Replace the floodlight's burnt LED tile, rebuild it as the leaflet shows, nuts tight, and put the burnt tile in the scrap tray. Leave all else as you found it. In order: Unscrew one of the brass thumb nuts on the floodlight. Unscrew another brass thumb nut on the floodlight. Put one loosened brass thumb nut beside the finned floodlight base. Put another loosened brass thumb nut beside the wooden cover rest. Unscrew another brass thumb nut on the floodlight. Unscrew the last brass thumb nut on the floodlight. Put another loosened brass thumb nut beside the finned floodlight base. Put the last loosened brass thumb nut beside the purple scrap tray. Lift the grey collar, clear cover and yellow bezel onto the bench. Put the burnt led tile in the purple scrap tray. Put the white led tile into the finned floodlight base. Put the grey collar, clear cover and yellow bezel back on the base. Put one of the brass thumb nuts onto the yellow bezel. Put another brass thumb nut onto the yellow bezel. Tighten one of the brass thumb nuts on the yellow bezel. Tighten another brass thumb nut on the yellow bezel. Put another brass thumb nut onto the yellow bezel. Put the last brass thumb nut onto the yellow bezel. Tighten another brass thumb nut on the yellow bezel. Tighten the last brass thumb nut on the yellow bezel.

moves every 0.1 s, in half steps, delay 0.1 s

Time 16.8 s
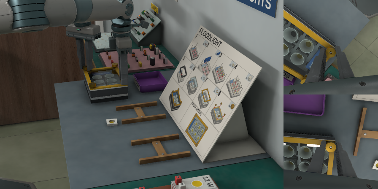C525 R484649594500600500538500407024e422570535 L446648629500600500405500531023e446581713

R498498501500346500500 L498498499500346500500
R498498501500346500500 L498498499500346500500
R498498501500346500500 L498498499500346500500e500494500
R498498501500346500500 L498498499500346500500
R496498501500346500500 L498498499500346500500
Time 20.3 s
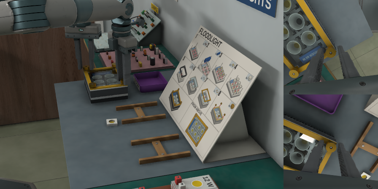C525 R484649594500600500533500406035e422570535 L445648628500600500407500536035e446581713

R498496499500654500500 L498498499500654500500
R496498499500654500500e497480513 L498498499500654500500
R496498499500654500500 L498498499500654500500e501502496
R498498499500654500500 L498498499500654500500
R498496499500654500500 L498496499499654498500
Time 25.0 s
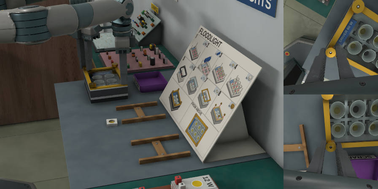C525 R484648594500600500488500599029e422577534 L445648628500600500583500444032e446578713

hold
hold
R497498497500508500500 L498498499500508500500
R497498497500546500500 L498498499499546498500e500500500
R497498497500590500500 L498498499499590498500
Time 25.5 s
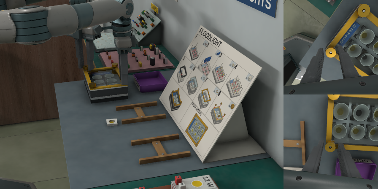C525 R484648594500600500489500599035e422577534 L445648628500600500583500444035e446578713

R498498499500624500500 L498498499500626500500
R496498499500642500500e501488510 L498498499500644500500e501504502
R496498499500650500500 L498498499500650500500
R498498499500654500500 L498498499500652500500
R498496499500654500500 L498498499500652500500
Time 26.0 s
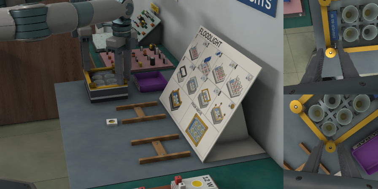C525 R484648594500600500570500571035e422575534 L445648628500600500509500400035e446578713

R498496499501654498500 L498498499500654500500e501506498
R498498499501654498500 L498498499499654498500
R496498499502654499500 L498498499499654498500
R496498499500654500500 L498498499499654498500
R498496499500654500500 L498498499500654500500e501506502
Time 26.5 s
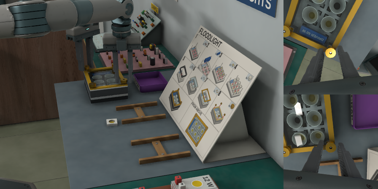C525 R483648594500600500598500478035e422573534 L445648628500600500420500440035e446580713

R498498501500654500500 L498498499500654500500
R498498499500654500500 L498498499502654499500
R498498499499654498500 L498498499502654499500
R498498499499654498500 L498498499500654500500e501504496
R498498499499654498500e496482509 L498498499500654500500
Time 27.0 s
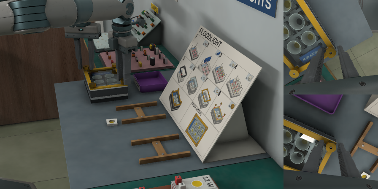C525 R484648594500600499533499406035e422570536 L445648628500600500407500536035e446581713

R496498499502654499500 L498498501500654500500
R498496499502654499500 L498496501500654500500
R498498499502654499500 L498498499500654500500
R498498499500652500500 L498498499500654500500e501504496
R498496499500652500500 L498498499500654500500
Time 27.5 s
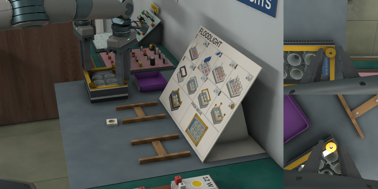C525 R484648594500600500437500422035e421566537 L445648628500600500481500598035e446582713

R498498499500654500500 L498498499499654498500
R497498497500654500500 L498498499499654498500
R495498497500654500500 L498498499499654498500
R498496499500646500500 L498498499502646499500e503504495
R496498499500608500500 L498498499502608499500
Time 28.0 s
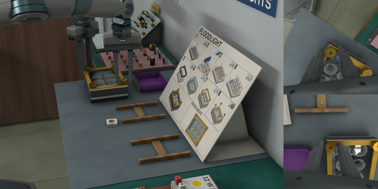C525 R484648594500600500401500511035e421562538 L446648628500600499573500568035e446583713

R498498499500566500500 L498498499502564499500
R498498499
R498498499500510500465 L498498499500510500465
hold
hold
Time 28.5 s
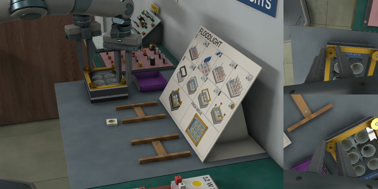C525 R484648594500600500408500539024e420560539 L446648628500600500589500545024e446583713

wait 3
R496498499500456500500 L498498499500456500500
R496498499500410500500 L498498499500410500500
R496498499500372500500 L498498499500372500500e500498500
R498498499500354500500 L498498499500354500500
R498498499500350500500 L498498499500348500500
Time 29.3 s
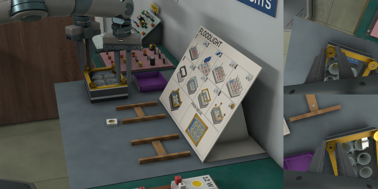C525 R484648594500600500400500496024e421563538 L446648628500600500562500579024e446582713

R498496499500348500500 L498498499500346500500e500496500
R498496499500346500500 L498498499500346500500
R498496499500346500500 L498498499500346500500
R498496499500346500500 L498498499500346500500e499492498
R498496499500346500500e502522499 L498498499500346500500
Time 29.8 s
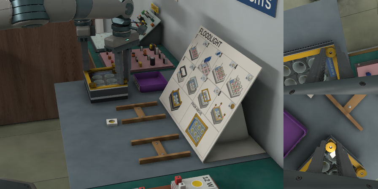C525 R484648594500600500450500413024e422567536 L446648628500600500466500594024e446581713

R498496499500346500500 L498498499500346500500
R498496501500346500500 L498498499500346500500
R498496501500346500500 L498498499500346500500
R498496501500346500500 L498498499500346500500
R498496501500346500500 L498498499500346500500e500494500
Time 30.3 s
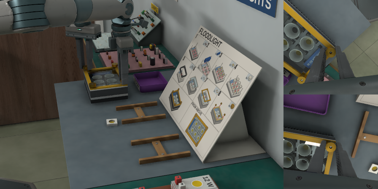C525 R484648593500600500547500412024e422571535 L445648629500600500402500521024e446580713

R498496501500346500500 L498498499500346500500
R498496501500346500500 L498498499500346500500
R498496501500346500500 L498498499500346500500
R498496501500346500500 L498498499500346500500e500496500
R496496501500346500500 L498498499500346500500
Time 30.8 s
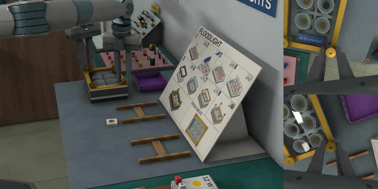C525 R484648593500600500600500493024e422574534 L445648629500600500430500428024e446579713

R496496501500346500500 L498498499500346500500
R496496501500346500500 L498498499500346500500e500494500
R496496501500346500500 L498498499499346498500
R496496501500346500500 L498498499499346498500
R496496501500346500500 L498498499500346500500e500494500
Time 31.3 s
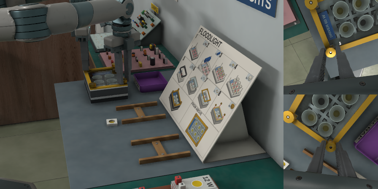C525 R484648593500600500559500581024e422576534 L445648628500600500524500403024e446578713

R496496501500352500500 L498498499500354500500
R496498501500390500500 L498498499500392500500
R496498501500434500511 L498498499500434500511
hold
hold
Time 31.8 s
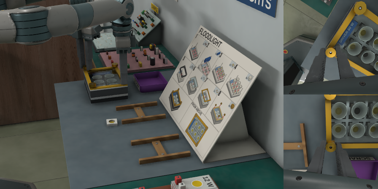C525 R484648594500600500486500599035e423577534 L445648628500600500584500446035e446577713

hold
R497498497500508500500 L498498499500508500500
R497498497500546500500 L498498499500546500500
R497496497500590500500 L498498499502590499500
R498496499500624500500e500488506 L498498499501626498500e501504496
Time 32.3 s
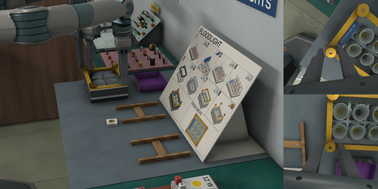C525 R484648594500600500494500600035e423577534 L445648628500600500580500440035e446578713

R498498499500642500500 L498498499499644498500
R498498499499650498500 L498498499500650500500
R498498499499652498500 L498498501500652500500e500508500
R496496499499654498500 L498498499500652500500
R496498499502654499500 L498498499500654500500
